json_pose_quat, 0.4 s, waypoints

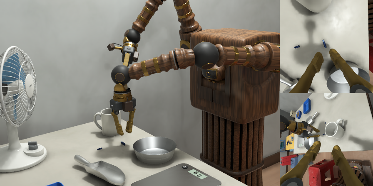R 462 -198 217, 56 49 -66, -28 -64 -71, 30. L 589 2 64, 0 0 -100, -100 5 0, 18. Camera 1210 1069 567, -52 -80 -28, -83 56 -4
{"right": {"position": [0.462, -0.198, 0.217], "rotation": [0.343, -0.878, 0.246, -0.224], "gripper": 0.030}, "left": {"position": [0.589, 0.002, 0.064], "rotation": [0.001, 0.689, -0.725, -0.001], "gripper": 0.018}}

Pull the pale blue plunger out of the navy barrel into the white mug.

{"right": {"position": [0.462, -0.199, 0.217]}, "left": {"position": [0.590, 0.000, 0.011], "rotation": [0.001, 0.708, -0.706, -0.001]}}
